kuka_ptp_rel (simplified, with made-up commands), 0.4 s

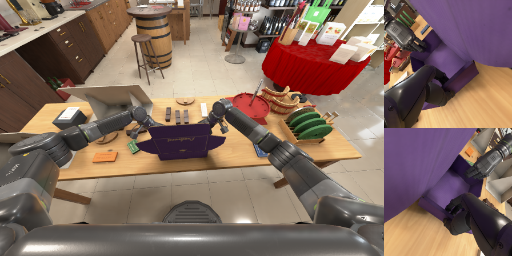R joints 49 21 -55 76 70 -80 -56, 467 -73 863, 3 -19 -98, -12 97 -19, 4, tips 15 39 121, 22 58 123, 2 57 123, -10 42 57, -22 42 52. L joints 60 41 -80 80 97 -61 -65, 455 173 846, 2 13 -99, 8 99 13, 3, tips 18 -35 124, 22 -54 124, 8 -53 123, -10 -44 55, -22 -42 51. Torso joints 378. Base. Head 0 52. Camera 67 -1 1464, 62 0 -78, 0 -100 0

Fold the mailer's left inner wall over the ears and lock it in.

R: PTP_REL {A1 -4.29, A2 2.48, A3 7.03, A4 -1.59, A5 10.30, A6 3.04, A7 -9.25}
R: GRIP(0.3)
R: SET_thumb({thumb_x 0.3, thumb_y -0.3, thumb_z 1.4})
R: SET_index({index_x 0.3, index_y -3.0, index_z -0.3})
L: PTP_REL {A1 0.01, A2 0.01, A3 -0.01, A4 0.05, A5 -0.03, A6 0.01, A7 0.05}
L: GRIP(0.4)
